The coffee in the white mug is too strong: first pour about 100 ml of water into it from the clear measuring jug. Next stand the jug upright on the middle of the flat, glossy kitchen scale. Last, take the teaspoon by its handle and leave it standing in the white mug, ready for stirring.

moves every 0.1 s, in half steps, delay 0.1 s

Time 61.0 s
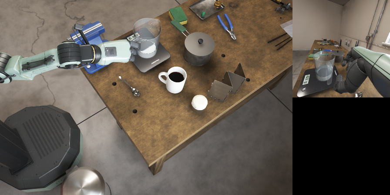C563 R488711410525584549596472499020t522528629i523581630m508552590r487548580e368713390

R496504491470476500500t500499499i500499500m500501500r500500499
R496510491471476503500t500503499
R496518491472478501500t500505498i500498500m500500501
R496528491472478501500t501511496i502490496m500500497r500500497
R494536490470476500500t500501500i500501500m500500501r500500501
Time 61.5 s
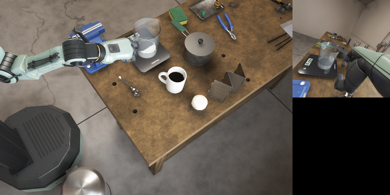C563 R486715407515595528593477528014t522532628i523578630m508553589r487548579e376711389

R494546490470476500500t500499501m500500501
R494556490472476501500
R494560490472476501500
R492562489470478500500
R492558489473480500500
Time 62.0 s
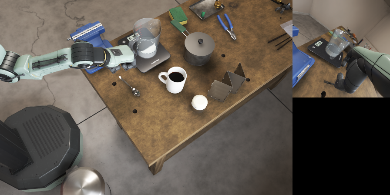C563 R484732402511599501582490556015t522533629i523580630m508552590r487548580e377710390

R493550492478482500500
R495538493482486500500
R496528495487490500500
R498516499493494501500
hold
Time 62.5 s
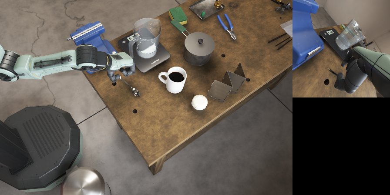C563 R483742400512599488575500566015t522533629i523580630m508552590r487548580e375711391

hold
R500502500
R500514500t500501500i500499500
R500528500500502500500t500504499i500497499m500500498r500500498
R500532500t500501500i500499500m501500500r500500499
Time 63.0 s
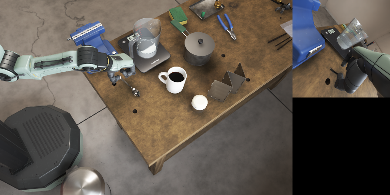C563 R483744400511599487575500566014t522533629i523579630m508552590r487548580e375711391

R499528502m500500501r500500501
R499524502i500501501m500500501r500500501
R498520499
hold
R500502500
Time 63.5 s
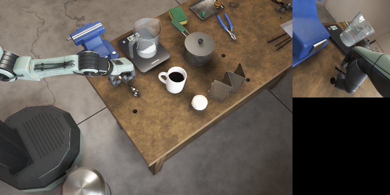C563 R483751400511599487575500566013t522534629i523579630m508552590r487548580e373711391

hold
hold
hold
R500502500
R500504500
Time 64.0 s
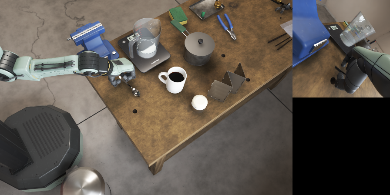C563 R483751400511599487575500566013t522534629i523579630m508552590r487548580e373712391

R500506500
R500506500
R500504500
R498506499
hold
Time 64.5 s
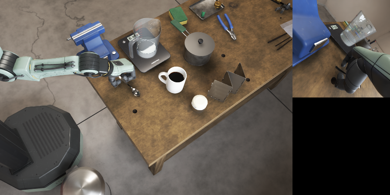C563 R483752400512599487575500566013t522534629i523579630m508552590r487548580e373712391

hold
Rt500502500i500499501
Rt500505500i500496501
hold
R498504499i500496501
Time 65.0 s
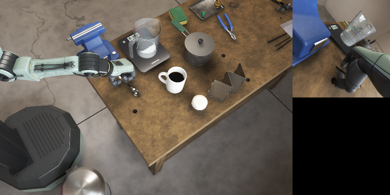C563 R483752400512599487575499566009t522537629i523577630m508552590r487548580e373712391

Ri500496501
R498502499t500501500i500496501
Rt500501500i501495500
Rt500502500i501495500
Rt500503500i501495500
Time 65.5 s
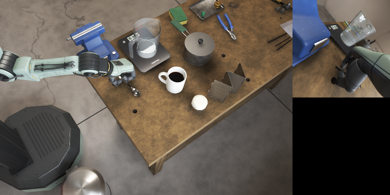C563 R483752400512599487575500566003t522539629i524571630m508552589r487548580e373712391

Rt500504500i500496501
Rt500504500i500496501
Rt500504500i500496501
Rt500504500i500496500
Rt500500499i500499500
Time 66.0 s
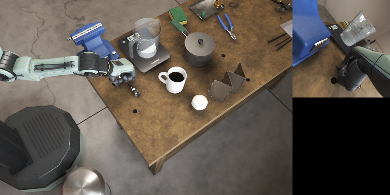C563 R483752400511599487575500566000t522544630i525565631m508552589r487548580e373712391

Rt500503498i500498499m500500498r500500498
Ri501497498m500500496r500500496
R500502500t501504498
Rm500500496r500500496
Ri500497499m500500496r500500497
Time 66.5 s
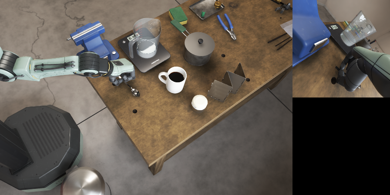C563 R483752400511599487575500566000t522544629i525565630m508552586r487548576e373712391

Rt500504498m500500496r500500497
Rm500500496r500501497
R500500500
R500492500
R500482500m500501499r500501499
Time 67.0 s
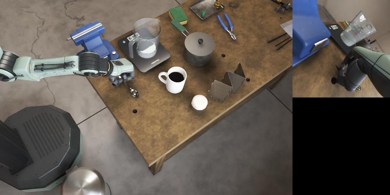C563 R483751400511599487575500566000t523544629i525565630m508553580r487549572e373712391

R500468500r500501499
R500460500t500503498i500498499
R500460500m500500501r500500501
R500466500m500499502
R500480500t500503499r500499502
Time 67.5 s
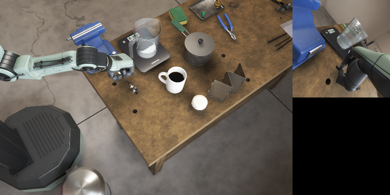C563 R483742400511599487575500566000t523544629i525565631m508553580r487550572e375711391

hold
hold
R505492498504504500500
R509484496512508499500
R513478493518510500500
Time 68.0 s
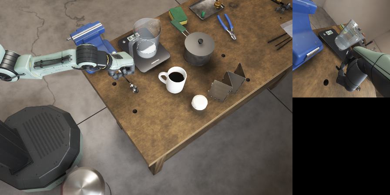C563 R483740400511599490577498564000t523544629i525565631m508552581r487549573e376711391

R516474490524512501500
R522466489531516501500
R524460488537520499500
R525458486538522500500
R527458487540522501500
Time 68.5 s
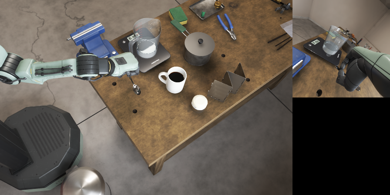C563 R490729398511597520586481546000t523544629i525565631m508552581r487549573e380709386

R527456487541522499500
R527458487541522499500
R525458486540522501500
R527458487540524501500
R526458489541524499500
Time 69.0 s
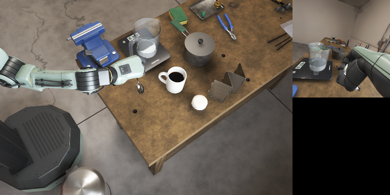C563 R497718396518585550593469519000t523544629i525565631m508552581r487549573e382707382

R526458489541522499500
R524460488541522499500
R523462490541524499500
R525464491540524501500
R530464491540522501500t500503498i501497499r500501499
